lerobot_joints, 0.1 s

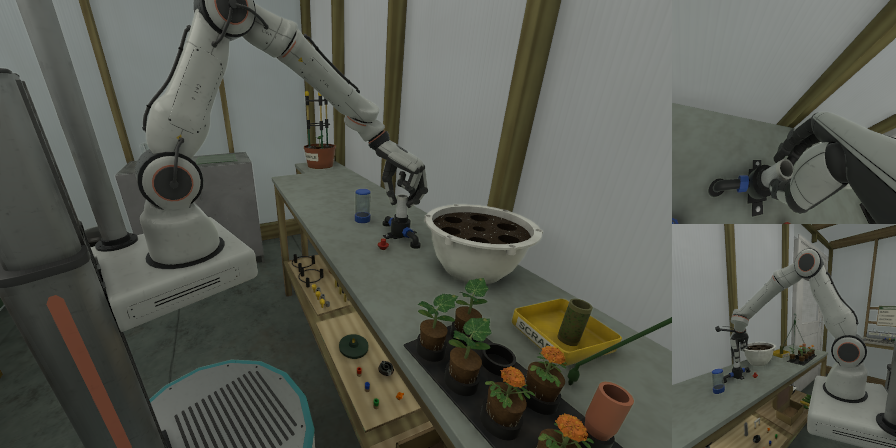R joints 7 22 106 -58 39 70, 676 -148 124, 0 0 -100, 64 -77 0, 27, tips 22 41 176, 34 88 178, 8 89 178, -14 61 79, -31 60 72. Torso joints 500. Base. Camera -79 -722 455, 59 70 -41, 76 -65 -2
{"j1.pos": 6.7, "j2.pos": 21.8, "j3.pos": 105.6, "j4.pos": -58.0, "j5.pos": 39.1, "j6.pos": 69.8, "grip.pos": 20, "thumb_x.pos": 21.9, "thumb_y.pos": 40.6, "thumb_z.pos": 176.2, "index_x.pos": 34.2, "index_y.pos": 88.3, "index_z.pos": 178.2, "middle_x.pos": 7.9, "middle_y.pos": 88.7, "middle_z.pos": 177.8, "ring_x.pos": -14.1, "ring_y.pos": 61.3, "ring_z.pos": 79.2, "little_x.pos": -31.3, "little_y.pos": 59.6, "little_z.pos": 71.8, "t1.pos": 500.1, "forward.pos": 0.0, "left.pos": 0.0, "turn_left.pos": 0.0}

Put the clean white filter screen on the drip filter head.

{"j1.pos": 6.7, "j2.pos": 21.7, "j3.pos": 105.6, "j4.pos": -57.6, "j5.pos": 39.4, "j6.pos": 69.4, "grip.pos": 22, "thumb_x.pos": 21.9, "thumb_y.pos": 38.6, "thumb_z.pos": 176.2, "index_x.pos": 34.2, "index_y.pos": 90.3, "index_z.pos": 178.2, "middle_x.pos": 7.8, "middle_y.pos": 89.9, "middle_z.pos": 177.8, "ring_x.pos": -14.3, "ring_y.pos": 61.6, "ring_z.pos": 78.9, "little_x.pos": -30.8, "little_y.pos": 59.5, "little_z.pos": 71.7, "t1.pos": 500.2, "forward.pos": -0.1, "left.pos": 0.1, "turn_left.pos": 0.0}
